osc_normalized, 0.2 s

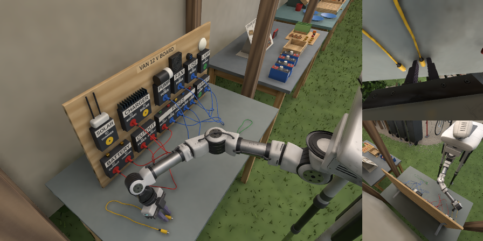R 634 361 17, -47 -17 -87, 33 -95 0, 22. Base. Camera 328 646 946, 45 -58 -68, -80 -60 -1

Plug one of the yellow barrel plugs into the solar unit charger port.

[0.000, 0.000, 0.000, 0.000, 0.000, 0.000, 1.00, 0.000, 0.000, 0.000]
